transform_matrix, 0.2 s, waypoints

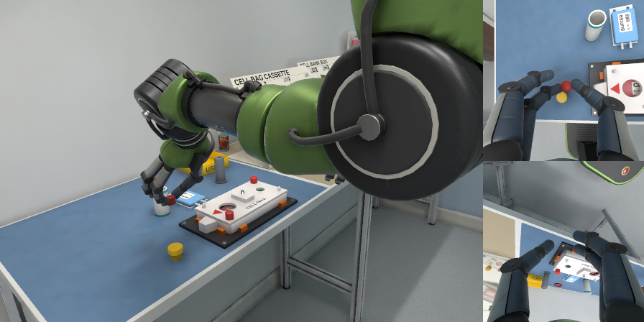R 334 -205 943, 29 6 -96, -47 88 -9, 28, tips 0 -23 145, 12 22 147, -12 23 146. L 503 127 968, 52 10 -85, -13 -97 -19, 18, tips 0 20 145, 12 -23 146, -12 -8 147. Base. Camera -16 476 1248, 64 -69 -34, -74 -67 -5
right matrix: -0.833 -0.472 0.289 0.334 -0.477 0.877 0.055 -0.205 -0.280 -0.092 -0.956 0.943; gripper: 0.028; thumb: 0.000 -0.023 0.145; index: 0.012 0.022 0.147; middle: -0.012 0.023 0.146
left matrix: 0.841 -0.130 0.525 0.503 -0.211 -0.973 0.097 0.127 0.498 -0.192 -0.846 0.968; gripper: 0.018; thumb: 0.000 0.020 0.145; index: 0.012 -0.023 0.146; middle: -0.012 -0.008 0.147
base: 0.000 0.000 0.000

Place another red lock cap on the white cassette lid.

right matrix: -0.870 -0.412 0.271 0.363 -0.436 0.899 -0.033 -0.271 -0.230 -0.147 -0.962 0.941; gripper: 0.029; middle: -0.012 0.022 0.146
left matrix: 0.861 0.187 0.473 0.513 0.058 -0.960 0.273 0.078 0.505 -0.208 -0.838 0.954; gripper: 0.003; thumb: 0.000 0.014 0.143; middle: -0.012 0.001 0.143
